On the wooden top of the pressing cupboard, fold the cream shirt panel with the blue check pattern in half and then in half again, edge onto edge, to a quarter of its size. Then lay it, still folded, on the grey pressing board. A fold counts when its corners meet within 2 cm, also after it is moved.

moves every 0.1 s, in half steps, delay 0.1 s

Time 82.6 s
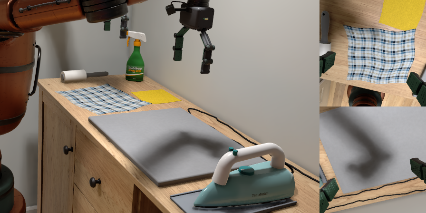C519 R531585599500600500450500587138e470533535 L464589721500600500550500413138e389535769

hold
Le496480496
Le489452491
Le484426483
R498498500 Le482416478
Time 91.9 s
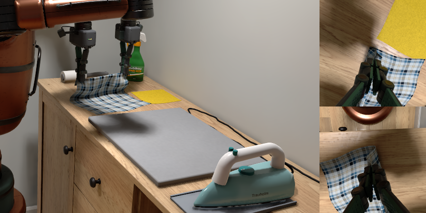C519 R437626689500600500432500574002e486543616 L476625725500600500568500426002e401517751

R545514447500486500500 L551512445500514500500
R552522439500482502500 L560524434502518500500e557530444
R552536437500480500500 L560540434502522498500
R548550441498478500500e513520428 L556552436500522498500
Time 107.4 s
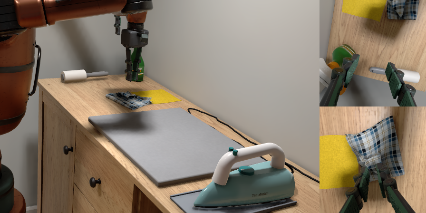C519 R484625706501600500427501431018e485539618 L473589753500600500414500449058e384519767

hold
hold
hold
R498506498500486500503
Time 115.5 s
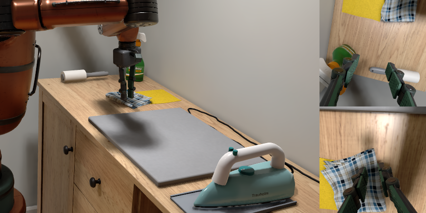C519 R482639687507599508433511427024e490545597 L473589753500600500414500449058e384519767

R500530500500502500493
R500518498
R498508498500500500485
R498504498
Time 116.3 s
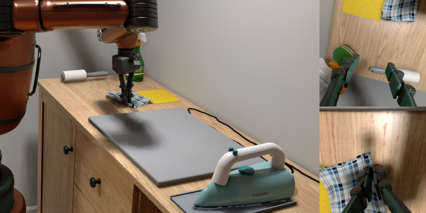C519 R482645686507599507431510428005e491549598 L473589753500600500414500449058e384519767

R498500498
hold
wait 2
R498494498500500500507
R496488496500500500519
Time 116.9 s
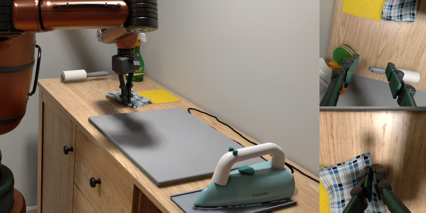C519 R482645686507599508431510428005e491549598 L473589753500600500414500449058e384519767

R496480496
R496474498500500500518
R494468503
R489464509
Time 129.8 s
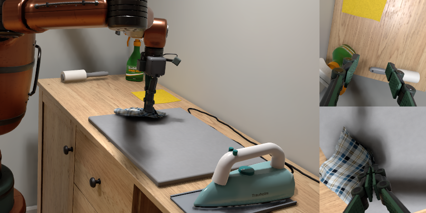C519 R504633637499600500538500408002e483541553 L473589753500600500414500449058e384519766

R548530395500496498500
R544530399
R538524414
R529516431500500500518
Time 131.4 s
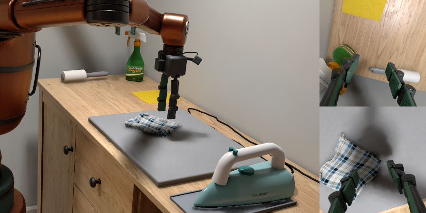C519 R518622613500600500541500409065e473536538 L473589753500600500414500449058e384519766

R495462591
R497474575
R497486547
hold
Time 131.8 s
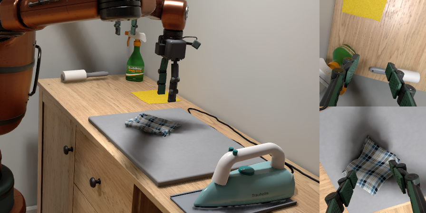C519 R517614629500600500541500409070e479534549 L473589754500600500414500449058e384519766

hold
hold
hold
R519502488501514508500
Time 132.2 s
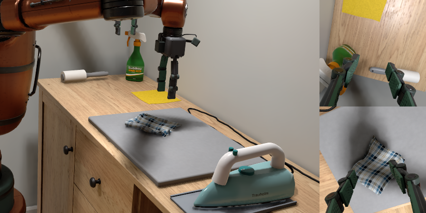C519 R517614632500600500541500409070e480534551 L473589753500600500414500449058e384519766

R540506476502528516500
R559510464504546524500
R566516459507556529500
R566516459507562533500e514518521
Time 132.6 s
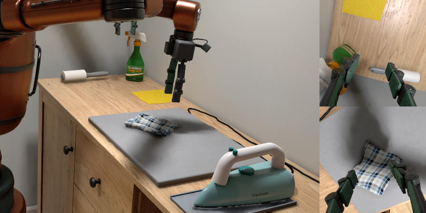C519 R523615628491600502524505403070e481536552 L473589753500600500414500449058e384519766

R565520462507564533500
R561520464505564534500
R559526464505564534500
R557528466505564534500
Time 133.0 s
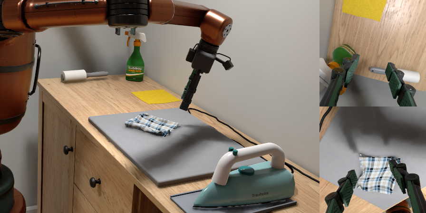C519 R534618621473595513486510401070e483540555 L473589753500600500414500449058e384518766

R557530466505564534500
R555534466507564533500
R555538468507562531500
R551538471505554528500
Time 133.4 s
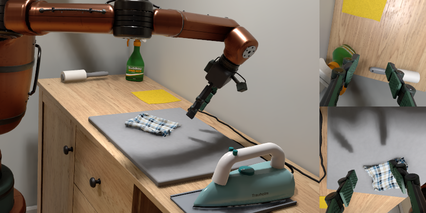C519 R544624616462588529449506414070e487548562 L473589753500600500414500449058e384518766

R544534476504544524500
R527524483501528514500
R513512491501514506500
hold
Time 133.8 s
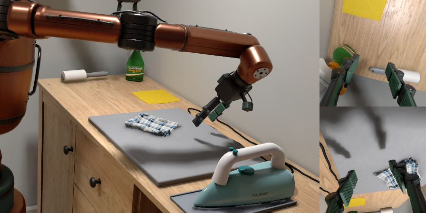C519 R550629612459582540430500429070e490558573 L473590754500600500414500449058e384518766

hold
hold
hold
R498472500491500491500e490450463 L500500500500500500515
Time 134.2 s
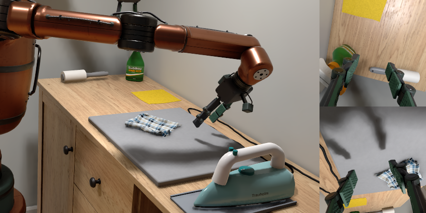C519 R551629612459582541429500429070e490559574 L473589753500600500414500449058e384518766

R494446501480500482500e477410432 L500498500500500500540
R482424502471500473500 L498498500
R468418503467502467500
R460416506466500465500 L498498500500500500527
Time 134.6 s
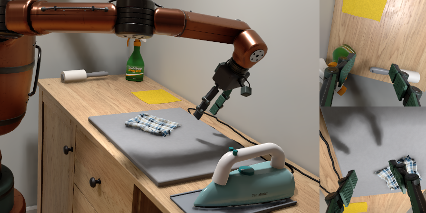C519 R550623612467588533429500429070e488547565 L473589753500600500414500449073e384519766

R457424508471500469500
R457436510476500476500
R471460507485500485500
R484478504
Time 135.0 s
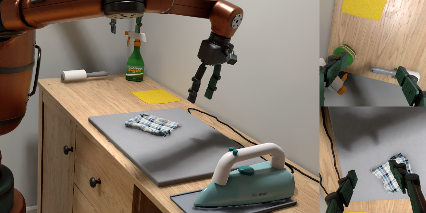C519 R543609613486598515429500430070e480533553 L473589753500600500414500449100e384519766

hold
hold
hold
hold
hold
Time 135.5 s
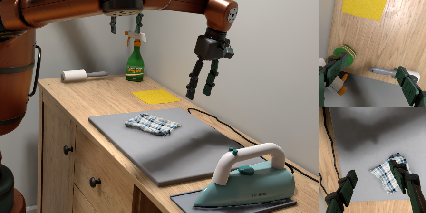C519 R542607613487598513429500430070e479531551 L473589753500600500414500449100e384519766

hold
L498500500
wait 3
R496500504
R486502519500498498500e500492504
R472506541498496498500e501486512
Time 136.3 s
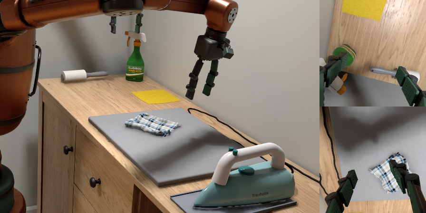C519 R542607614487598513429500430070e479531551 L473589753500600500414500449100e384519766

R455510571498494496500
R439514594495490494500
R428522610495488494500
R425528616495486492500e517494549
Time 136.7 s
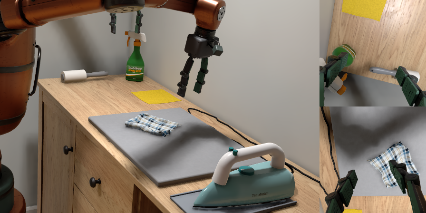C519 R534609626489599511432500427070e480529554 L473589753500600500414500449100e384519766

R423536618493484491500e520494562
R423544616493482491500e521496570
R425556612493480489500
R428570606493478489500
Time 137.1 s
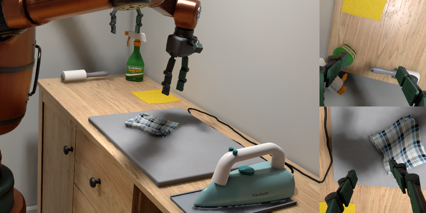C519 R521616645493600505439500421070e483528564 L473589754500600500414500449100e384519766

R437586591493480489500 L500500500
R449600573493484491500e522532576
R464596548497490494500
R478584526
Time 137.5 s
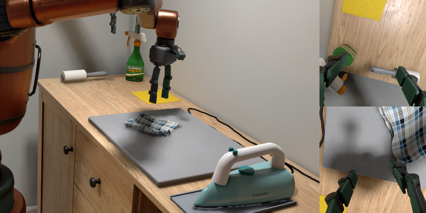C519 R511630660499600500448499415070e487532578 L473589754500600500414500449100e384519766

R489560507
R492538497
R493520491
R491508487
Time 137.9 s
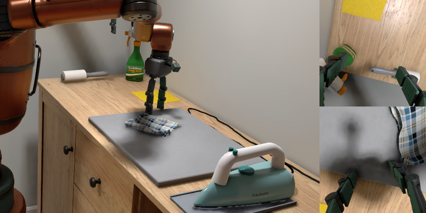C519 R509640662500600500449500414070e489537582 L473590754500600500414500449100e384519766

R492504485
R492500483
R490500483
R490500485
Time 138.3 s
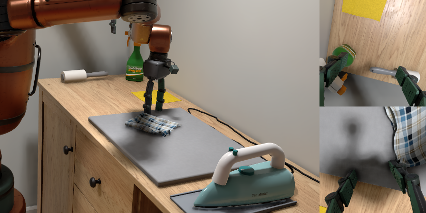C519 R508641659500600500449500414070e489538580 L473590754500600500414500449100e384519766

R493500491
hold
hold
hold
R497498494
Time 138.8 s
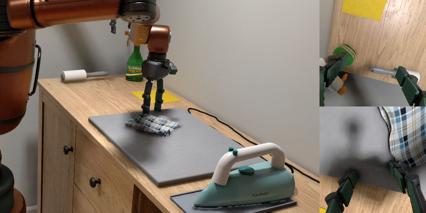C519 R507641658500600500449500414070e489537578 L473590754500600500414500449100e384519766

R495498492
R495498490
R495500490
hold
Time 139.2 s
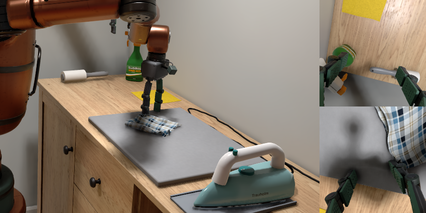C519 R506641657500600500449500414070e488537577 L473589754500600500414500449100e384519766

hold
R500498504
R503494510
R508478517
